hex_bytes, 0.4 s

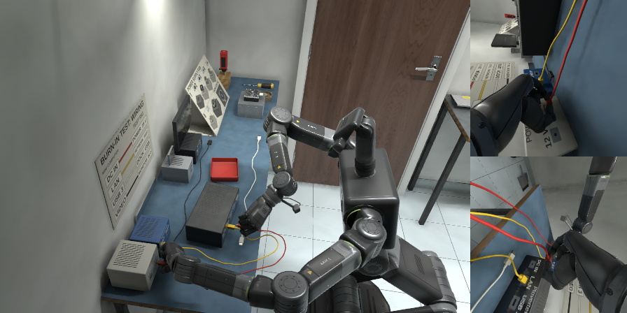R 41 1009 872, -68 71 18, -25 1 -97, 2, tips 18 34 106, 19 57 108, 7 46 63, -10 43 55, -22 42 51. L -228 1075 762, -69 71 12, -16 0 -99, 2, tips 18 -34 107, 18 -57 109, 7 -46 62, -10 -43 56, -22 -42 50. Base. Camera 1112, 1 62 78, 100 -2 0

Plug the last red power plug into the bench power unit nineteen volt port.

8017FD7FC800800800FE78008008008008008008008008008008008008008008007CF80683F800800800FFF800800800800800800800800800800800800800800800800800800
